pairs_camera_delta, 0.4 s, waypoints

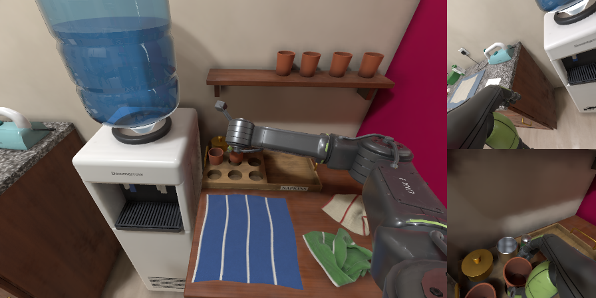R 49 -10 736, -33 42 85, 77 -40 50, 46, tips 15 15 124, 23 76 125, 6 77 125, -10 43 56, -22 41 51. L -440 149 293, 0 79 62, 47 54 -70, 96, tips 15 12 123, 21 -106 124, 4 -106 125, -13 -107 122, -28 -104 102. Base. Head -28 38. Camera 554, 0 -79 -62

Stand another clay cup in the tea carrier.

R: position x=-1 y=+1 z=+2 rotation rx=+0.0 ry=+0.0 rz=+0.0 grip=-15 thumb thumb_x=+1 thumb_y=+17 thumb_z=-3 index index_x=-1 index_y=-10 index_z=-1 middle middle_x=+0 middle_y=-9 middle_z=-2 ring ring_x=+0 ring_y=+0 ring_z=+0 little little_x=+1 little_y=-1 little_z=+1 | L: position x=+0 y=+0 z=+0 | base forward=+0 left=+0 turn_left=+0.0 | head pan=+0.0 tilt=+0.1
